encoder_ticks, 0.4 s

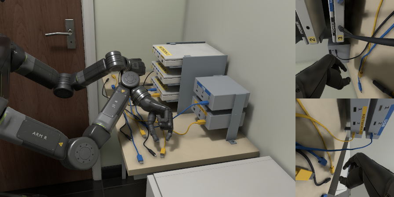R joints 62 4 -41 83 -33 -116 9, 600 -208 57, -16 -77 -62, 96 -25 6, 12, tips 15 27 125, 15 66 125, 6 43 74, -10 40 66, -21 39 59. L joints 54 18 -28 96 -20 -93 -8, 640 307 68, 13 78 -62, -99 11 -8, 10, tips 15 -29 125, 15 -64 126, 7 -43 74, -10 -40 66, -22 -39 60. Torso joints 164. Base. Camera 330 -893 576, 27 85 -46, 96 -28 4
2750,2094,1579,2989,1667,733,2149,12,15,27,125,15,66,125,6,43,74,-10,40,66,-21,39,59,2662,2255,1727,3145,1817,992,1952,10,15,-29,125,15,-64,126,7,-43,74,-10,-40,66,-22,-39,60,164,0,0,2048

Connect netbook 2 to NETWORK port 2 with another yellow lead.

2745,2076,1596,2931,1637,750,2178,12,15,27,125,15,66,125,6,43,74,-10,40,66,-22,39,59,2655,2244,1722,3081,1766,992,2010,10,16,-29,125,15,-64,126,7,-43,74,-10,-40,66,-22,-39,60,164,0,0,2048
